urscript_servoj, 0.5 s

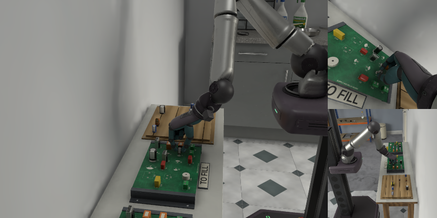R joints 11 51 45 125 55 -52 -50, 458 162 37, 4 -2 -100, 100 -2 4, 2, tips 15 34 124, 16 58 125, 7 45 64, -10 42 57, -22 41 52. Torso joints 644. Base. Camera 347 1111 586, 15 -91 -39, -99 -17 -1
servoj([0.1949, 0.8937, 0.7932, 2.1895, 0.9599, -0.9002, -0.8742])
rq_move(250)
set_thumb([0.015, 0.034, 0.124])
set_index([0.016, 0.058, 0.125])
set_middle([0.007, 0.045, 0.064])
set_ring([-0.010, 0.042, 0.057])
set_little([-0.022, 0.041, 0.052])
set_torso([0.644])
set_base([0.000, 0.000, 0.0000])

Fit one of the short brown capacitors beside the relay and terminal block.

servoj([0.1873, 0.9165, 0.7815, 2.1838, 0.9391, -0.9098, -0.8621])
rq_move(255)
set_thumb([0.018, 0.046, 0.121])
set_index([0.017, 0.048, 0.122])
set_middle([0.007, 0.045, 0.063])
set_ring([-0.010, 0.043, 0.056])
set_little([-0.021, 0.041, 0.052])
